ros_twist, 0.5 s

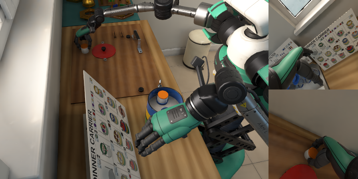R 720 -458 40, 0 1 -100, 97 -26 -1, 35, tips 15 22 124, 24 71 126, 7 71 126, -10 40 61, -21 40 55. L 505 334 315, 0 0 -100, -100 0 0, 96, tips 15 12 123, 21 -106 124, 4 -106 125, -13 -107 122, -28 -104 102. Base. Camera 635 591 802, -14 -66 -74, -98 18 2

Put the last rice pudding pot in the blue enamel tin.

right_twist: {linear: {x: -0.023, y: 0.026, z: 0.075}, angular: {x: 0.00, y: 0.00, z: 0.00}}
right_gripper: {position: 0.020}
right_thumb: {thumb_x: 0.000, thumb_y: 0.000, thumb_z: 0.000}
right_index: {index_x: 0.000, index_y: 0.000, index_z: 0.000}
right_middle: {middle_x: 0.000, middle_y: 0.000, middle_z: 0.000}
right_ring: {ring_x: 0.000, ring_y: 0.002, ring_z: -0.006}
right_little: {little_x: 0.000, little_y: 0.003, little_z: -0.004}
left_twist: {linear: {x: 0.000, y: 0.000, z: 0.000}, angular: {x: 0.00, y: 0.00, z: 0.00}}
left_gripper: {position: 0.096}
left_thumb: {thumb_x: 0.000, thumb_y: 0.000, thumb_z: 0.000}
left_index: {index_x: 0.000, index_y: 0.000, index_z: 0.000}
left_middle: {middle_x: 0.000, middle_y: 0.000, middle_z: 0.000}
left_ring: {ring_x: 0.000, ring_y: 0.000, ring_z: 0.000}
left_little: {little_x: 0.000, little_y: 0.000, little_z: 0.000}
cmd_vel: {linear: {x: 0.000, y: 0.000}, angular: {z: 0.000}}
